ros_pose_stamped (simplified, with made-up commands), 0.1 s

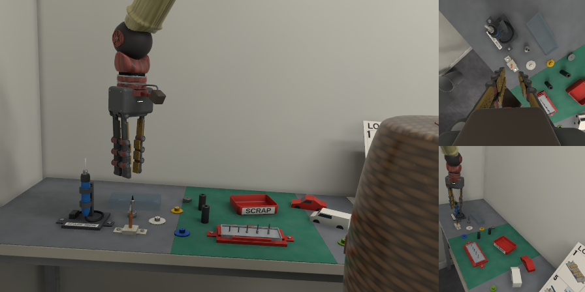R 707 -29 960, -1 1 -100, 2 -100 -1, 32. Camera 97 529 1197, 54 -81 -21, -82 -56 7
pose: {position: {x: 0.7065, y: -0.0289, z: 0.9597}, orientation: {x: -1.000, y: -0.011, z: 0.003, w: 0.004}}
gripper: {position: 0.0316}

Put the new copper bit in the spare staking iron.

pose: {position: {x: 0.7073, y: -0.0289, z: 0.9132}, orientation: {x: -1.000, y: -0.010, z: 0.002, w: 0.003}}
